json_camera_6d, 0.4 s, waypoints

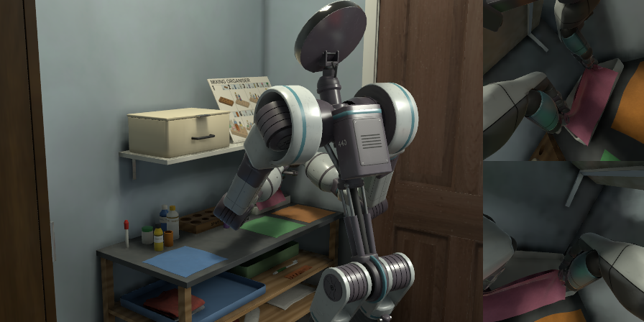R 175 110 2644, -21 91 35, -29 -40 87, 0, tips 25 57 148, 29 74 153, 7 58 153. L 75 141 2526, -33 85 42, 25 50 -83, 1, tips 20 -44 152, 30 -61 154, 6 -69 152. Base. Camera 718, 0 -98 -19
{"right": {"position": [0.175, 0.110, 2.644], "rotation": [-0.933, -0.076, -0.352, -0.294, -0.404, 0.866], "gripper": 0.000, "thumb": [0.025, 0.057, 0.148], "index": [0.029, 0.074, 0.153], "middle": [0.007, 0.058, 0.153]}, "left": {"position": [0.075, 0.141, 2.526], "rotation": [0.910, 0.163, 0.380, 0.255, 0.503, -0.826], "gripper": 0.001, "thumb": [0.020, -0.044, 0.152], "index": [0.030, -0.061, 0.154], "middle": [0.006, -0.069, 0.152]}, "base": [0.000, 0.000, 0.000]}

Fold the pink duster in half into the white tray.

{"right": {"position": [0.157, 0.120, 2.672], "rotation": [-0.933, -0.076, -0.351, -0.293, -0.408, 0.865], "gripper": 0.000, "thumb": [0.025, 0.075, 0.140], "index": [0.029, 0.060, 0.148], "middle": [0.007, 0.050, 0.148]}, "left": {"position": [0.056, 0.151, 2.554], "rotation": [0.915, 0.151, 0.374, 0.259, 0.491, -0.831], "gripper": 0.000, "thumb": [0.025, -0.077, 0.138], "index": [0.028, -0.038, 0.143], "middle": [0.006, -0.064, 0.150]}, "base": [0.000, 0.000, 0.000]}
